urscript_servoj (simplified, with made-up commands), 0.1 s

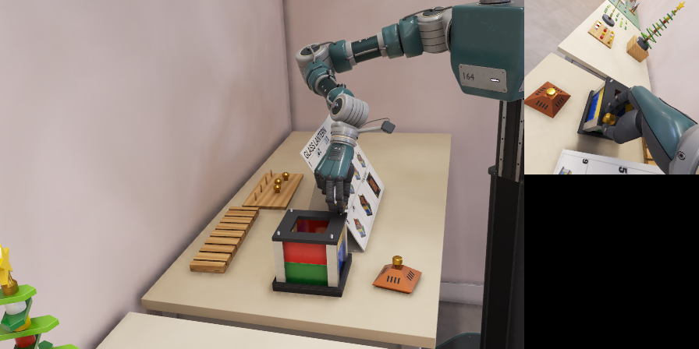R joints 72 48 -95 117 41 -55 55, 495 -51 164, 0 0 -100, 88 48 -1, 21, tips 16 29 124, 23 65 126, 7 66 126, -10 43 56, -22 42 51. Torso joints 818. Base. Camera 1222 891 714, -45 -81 -36, -85 51 -9
servoj([1.2599, 0.8334, -1.6499, 2.0454, 0.7170, -0.9666, 0.9565])
rq_move(199)
set_thumb([0.016, 0.029, 0.124])
set_index([0.023, 0.065, 0.126])
set_middle([0.007, 0.066, 0.126])
set_ring([-0.010, 0.043, 0.056])
set_little([-0.022, 0.042, 0.051])
set_torso([0.818])
set_base([0.000, 0.000, 0.0000])

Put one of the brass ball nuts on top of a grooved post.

servoj([1.3825, 0.8616, -1.7726, 1.9669, 1.0316, -0.7020, 0.4746])
rq_move(183)
set_thumb([0.016, 0.025, 0.124])
set_index([0.023, 0.068, 0.125])
set_middle([0.007, 0.070, 0.125])
set_ring([-0.010, 0.042, 0.057])
set_little([-0.022, 0.042, 0.052])
set_base([0.000, 0.000, -0.0003])
